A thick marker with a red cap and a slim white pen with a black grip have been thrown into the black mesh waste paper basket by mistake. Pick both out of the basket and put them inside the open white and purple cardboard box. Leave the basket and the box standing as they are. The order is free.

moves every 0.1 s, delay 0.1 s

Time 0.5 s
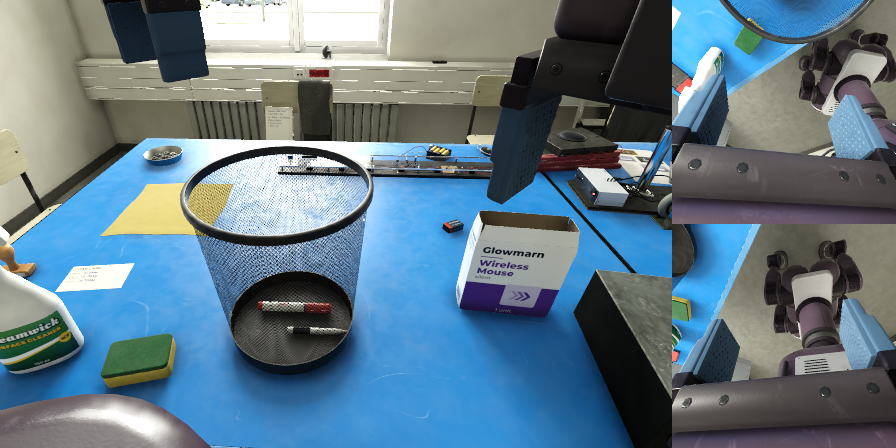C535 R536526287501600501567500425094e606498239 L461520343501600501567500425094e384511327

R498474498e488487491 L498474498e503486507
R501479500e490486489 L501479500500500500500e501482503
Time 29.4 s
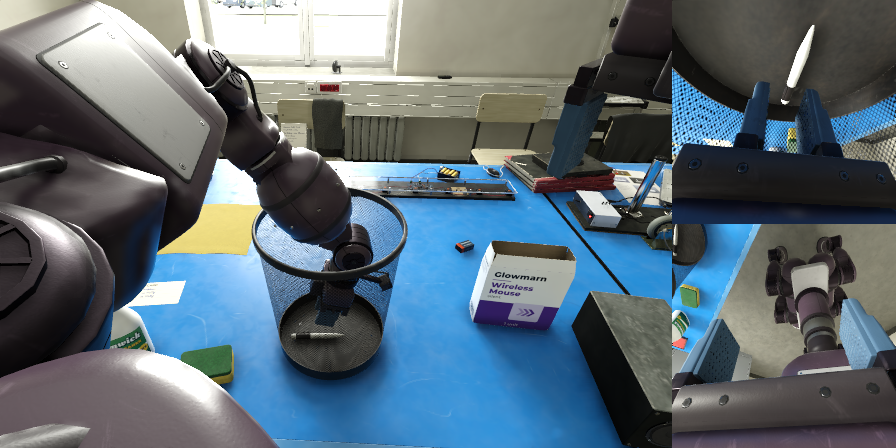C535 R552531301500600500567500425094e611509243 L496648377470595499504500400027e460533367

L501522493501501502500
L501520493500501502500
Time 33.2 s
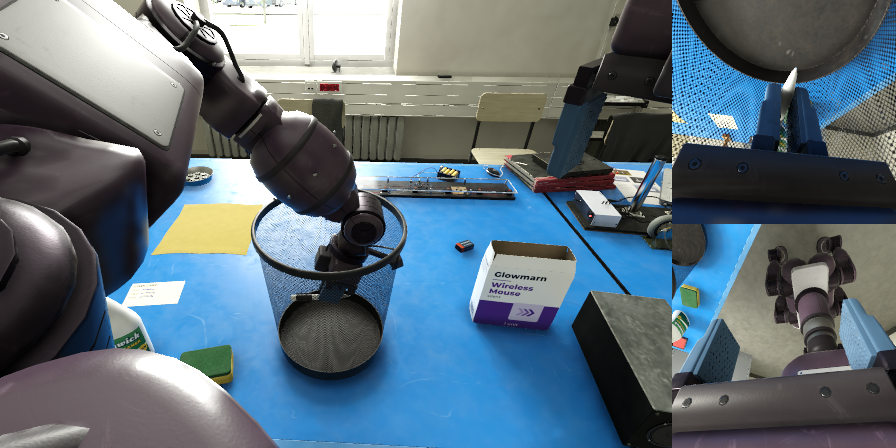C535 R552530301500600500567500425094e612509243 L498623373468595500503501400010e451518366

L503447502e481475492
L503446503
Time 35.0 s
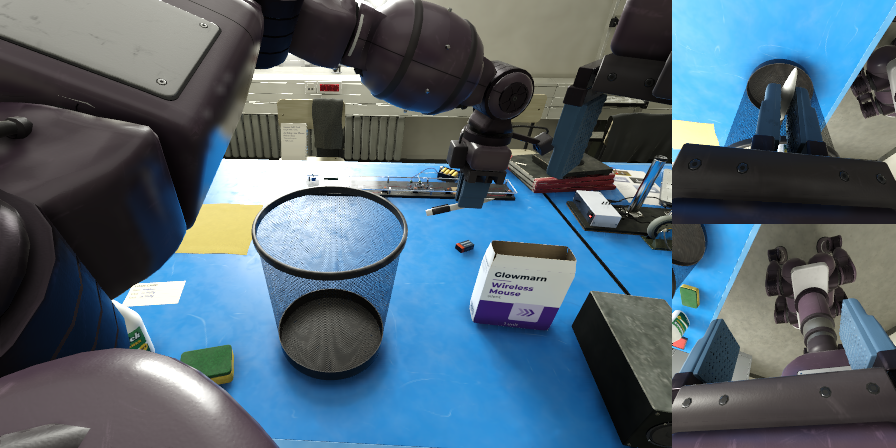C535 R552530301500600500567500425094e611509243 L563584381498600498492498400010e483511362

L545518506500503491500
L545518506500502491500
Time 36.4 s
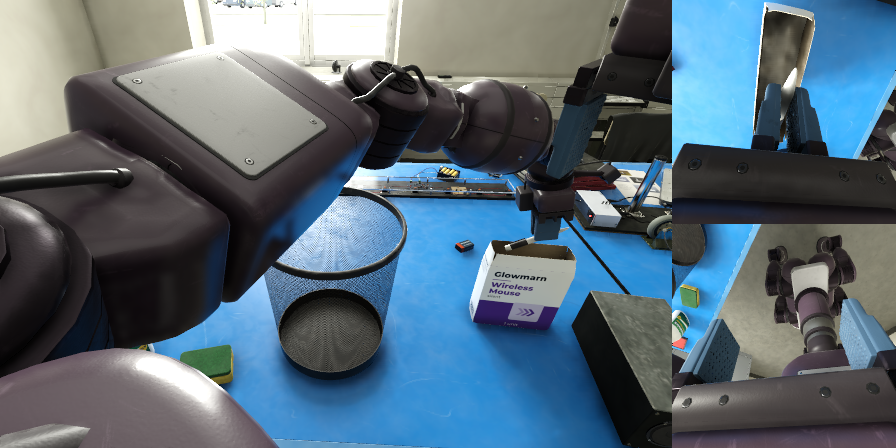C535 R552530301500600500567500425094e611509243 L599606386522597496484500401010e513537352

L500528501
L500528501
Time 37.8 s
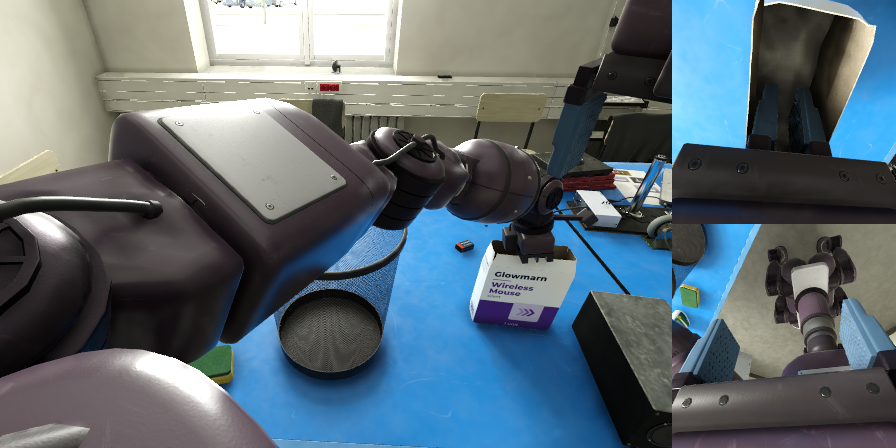C535 R552530301500600500567500425094e611509243 L599625387522597497483500401014e518552347

L500484500
L500467500e490473512
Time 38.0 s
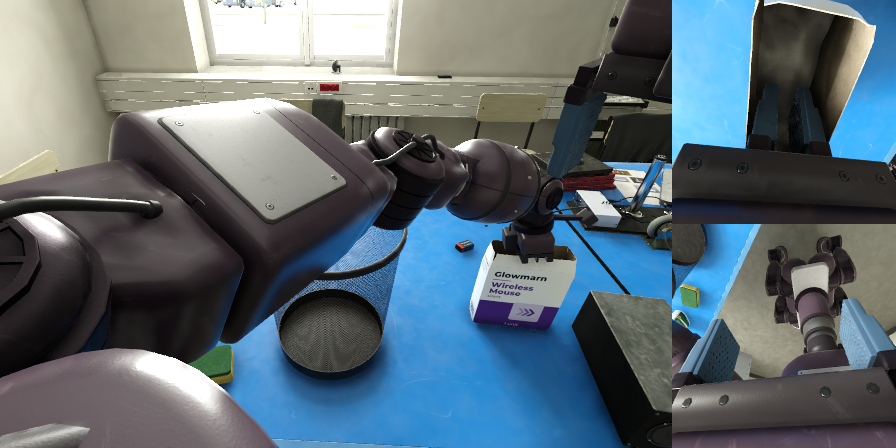C535 R552530301500600500567500425094e611509243 L599621387522597497483501401014e517550348

L500458500e490468512
L499461499499500500500e491472509
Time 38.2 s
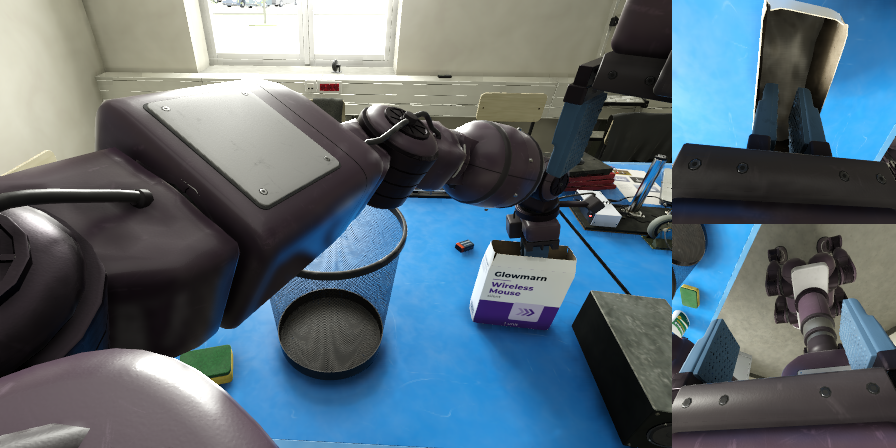C535 R552530301500600500567500425094e611509243 L599614387522597497483501401014e515543351

L500462500e492474508
L500461500e492475506
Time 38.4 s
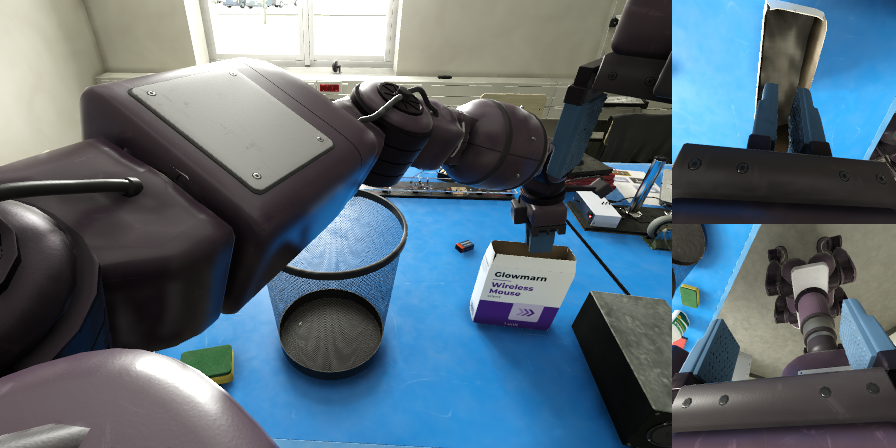C535 R552530301500600500567500425094e611509243 L599606387522597496484500401014e513537352

L500458499e493475504
L500455500e494474502
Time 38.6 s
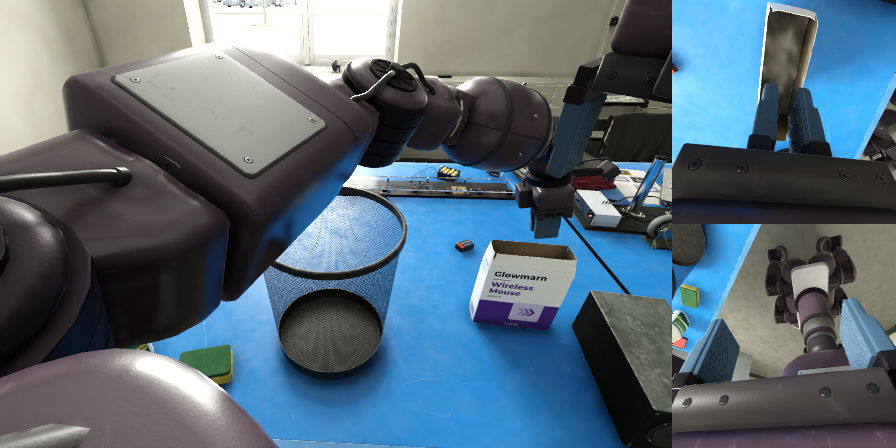C535 R552530301500600500567500425094e611509243 L599595386522597496483500401014e512532354

L500456500e495475501
L500459501
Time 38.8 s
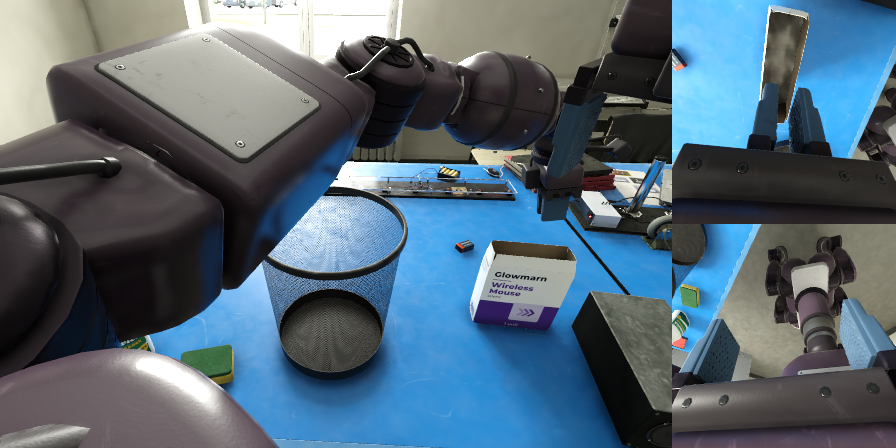C535 R552531301500600500567500425094e611509243 L599585387522597496483500401014e510526354

L500474500
hold
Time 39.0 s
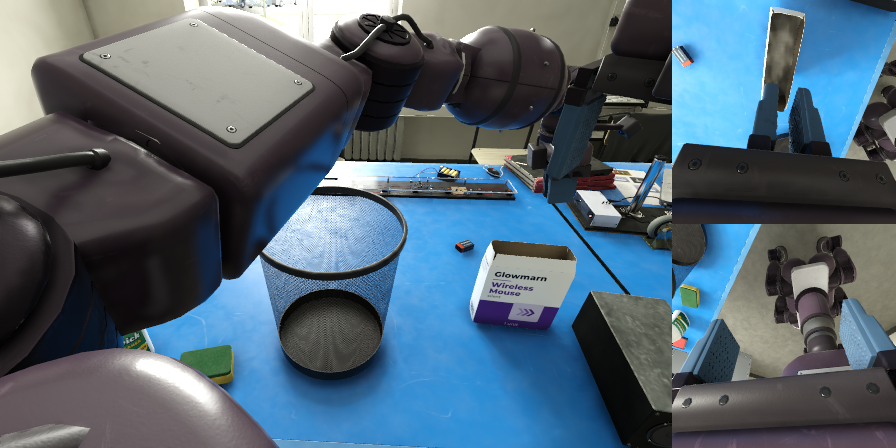C535 R552531301500600500567500425094e611509243 L599581387523597496483500401014e510523354

hold
L501501501
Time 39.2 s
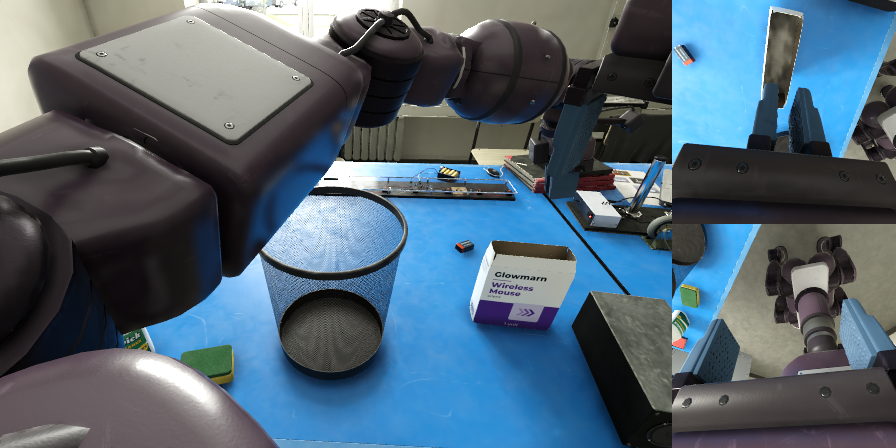C535 R552531301500600500567500425094e611509243 L599581387522597496483500401014e510523354

hold
hold
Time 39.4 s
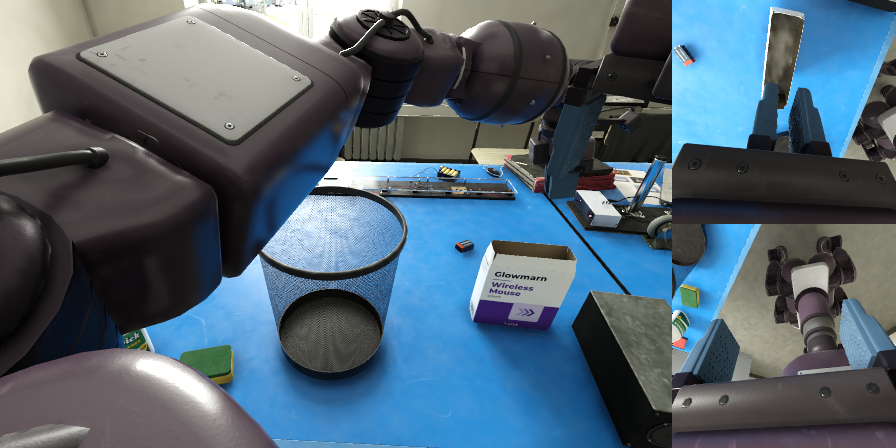C535 R552530301500600500567500425094e611509243 L599581387522597496483500401014e510523354

hold
L500500500500499500500
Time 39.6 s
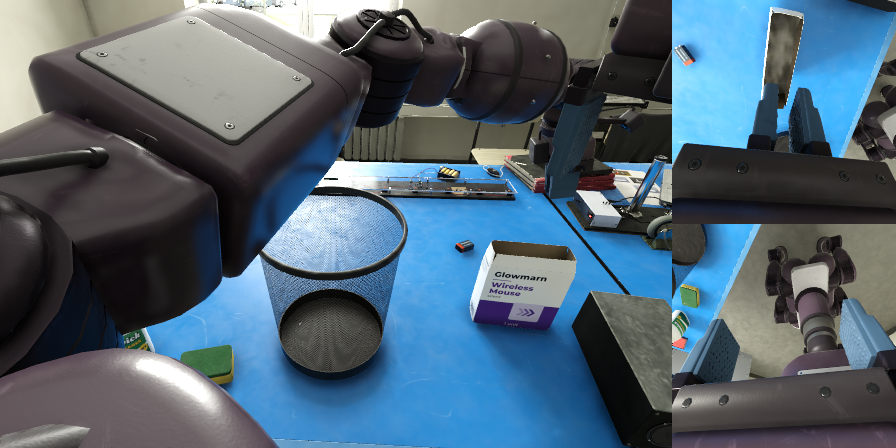C535 R552530301500600500567500425094e611509243 L599581387522597496484500401014e510523354

hold
hold
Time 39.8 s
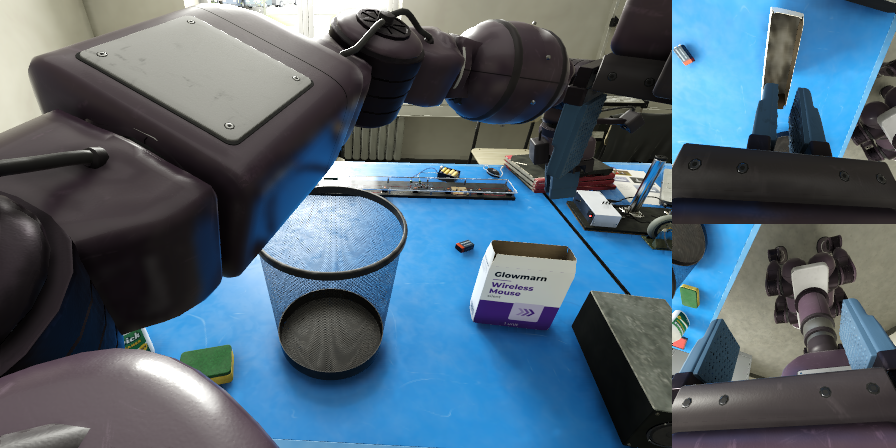C535 R552531301500600500567500425094e611509243 L599581387522597496484500401014e510523354

L500500500
hold
hold
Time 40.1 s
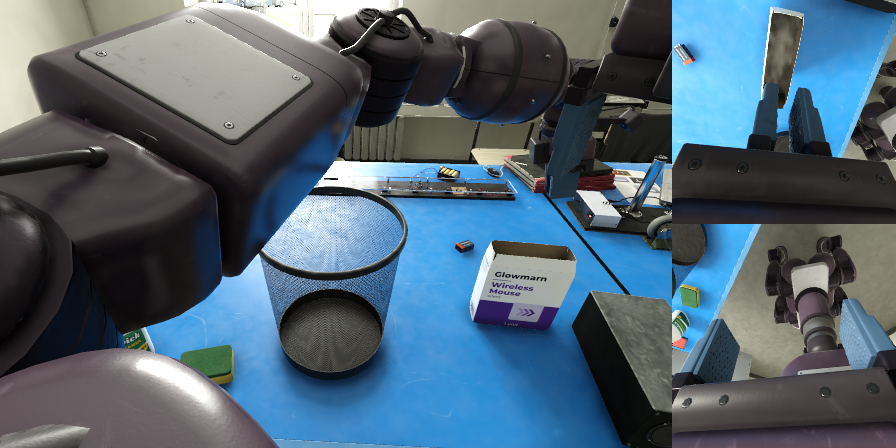C535 R552530301500600500567500425094e611509243 L599581387522597496484500401014e510523354

hold
hold
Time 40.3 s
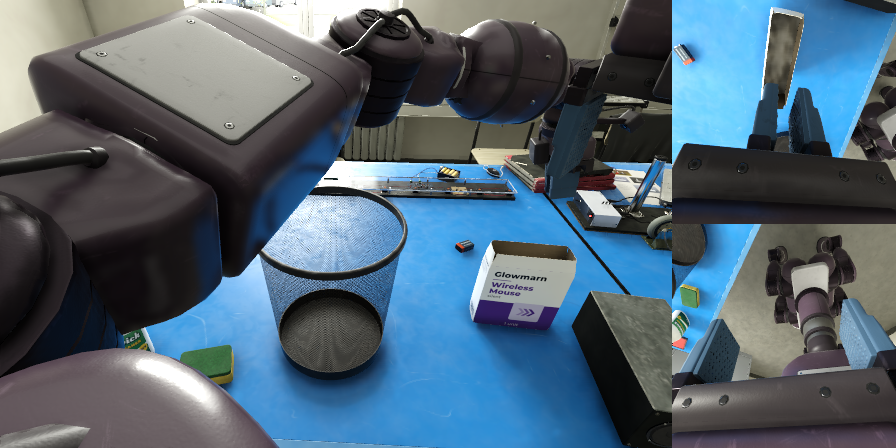C535 R552530301500600500567500425094e611509243 L599581387522597496484500401014e510523354

hold
hold
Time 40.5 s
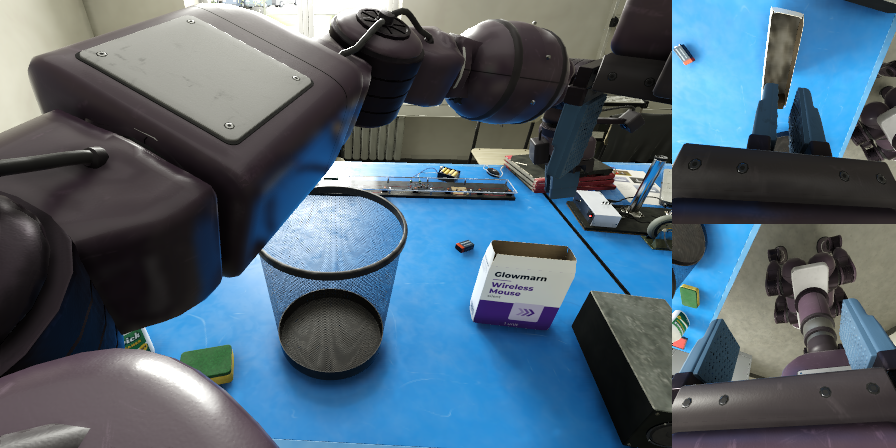C535 R552530301500600500567500425094e611509243 L599581387522597496484500401014e510523354

done
